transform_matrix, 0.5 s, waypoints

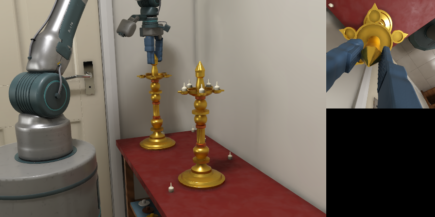R 505 363 363, 0 0 -100, -86 -51 0, 30. Base. Camera -44 -1101 520, 37 90 -22, 92 -38 -3
matrix: 0.508 -0.861 0.003 0.505 -0.861 -0.508 -0.003 0.363 0.004 -0.001 -1.000 0.363; gripper: 0.030
base: 0.000 0.000 0.000

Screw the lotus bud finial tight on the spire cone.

matrix: -0.626 -0.780 -0.001 0.506 -0.780 0.626 0.004 0.379 -0.003 0.003 -1.000 0.363; gripper: 0.022
